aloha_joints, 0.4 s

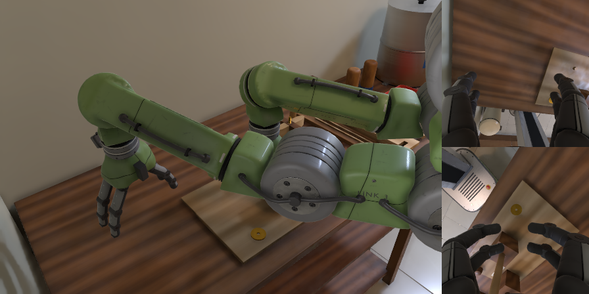R joints -52 25 38 38 46 -126 46, 412 237 909, -2 2 -100, 63 78 0, 40, tips 18 -29 131, 18 27 131, -18 27 131, -18 -27 131. L joints 42 -6 78 36 140 130 -153, 455 491 957, 14 -5 -99, 39 -91 10, 126, tips 18 74 147, 18 -74 147, -18 -74 147, -18 74 147. Torso joints 749. Base. Camera -97 543 1466, 74 -31 -59, -42 -91 -5
[0.732, -0.104, 1.357, 0.625, 2.452, 2.274, -2.678, 1.00, 0.018, 0.074, 0.147, 0.018, -0.074, 0.147, -0.018, -0.074, 0.147, -0.018, 0.074, 0.147, -0.906, 0.433, 0.661, 0.672, 0.802, -2.198, 0.799, 0.31, 0.018, -0.029, 0.131, 0.018, 0.027, 0.131, -0.018, 0.027, 0.131, -0.018, -0.027, 0.131, 0.749, 0.000, 0.000, 0.000]

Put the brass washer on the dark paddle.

[0.732, -0.104, 1.357, 0.624, 2.452, 2.274, -2.678, 1.00, 0.018, 0.074, 0.147, 0.018, -0.074, 0.147, -0.018, -0.074, 0.147, -0.018, 0.074, 0.147, -0.952, 0.487, 0.510, 0.662, 0.658, -2.032, 0.646, 0.30, 0.018, -0.028, 0.131, 0.018, 0.027, 0.131, -0.018, 0.027, 0.131, -0.018, -0.027, 0.130, 0.749, 0.000, 0.000, 0.000]
